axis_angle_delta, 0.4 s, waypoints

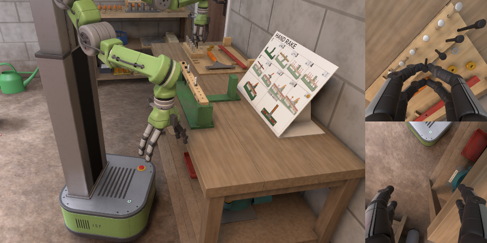R 367 -395 835, 0 0 -100, 67 74 0, 126, tips 18 -74 147, 18 74 147, -18 74 147, -18 -74 147. L 410 565 893, 0 0 -100, 44 90 0, 2, tips 19 8 147, 18 -11 147, -18 -5 146, -18 7 146. Base. Camera 495 -1123 1399, -8 84 -54, 99 12 4

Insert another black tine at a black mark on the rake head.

right rotation: 0.98 0.20 0.03 0.1
left position: 0.0 0.0 1.6; gripper: 0.0; thumb: 0.0 -0.6 -0.3; index: 0.0 0.9 -0.4; middle: 0.0 0.7 -0.3; ring: 0.0 -0.6 -0.3
base: 0.0 0.0 0.0
